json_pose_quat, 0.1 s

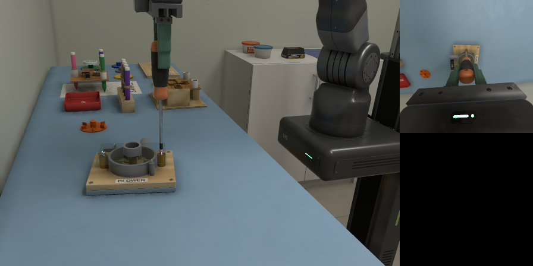R 573 176 1048, 1 0 -100, 3 100 0, 31. Base. Camera 682 799 1172, -26 -89 -38, -96 27 3
{"arm": {"position": [0.573, 0.176, 1.048], "rotation": [0.004, 0.014, 1.000, 0.001], "gripper": 0.031}, "base": [0.000, 0.000, 0.000]}

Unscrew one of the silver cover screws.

{"arm": {"position": [0.574, 0.174, 1.044], "rotation": [0.004, -0.235, 0.972, 0.001], "gripper": 0.021}}
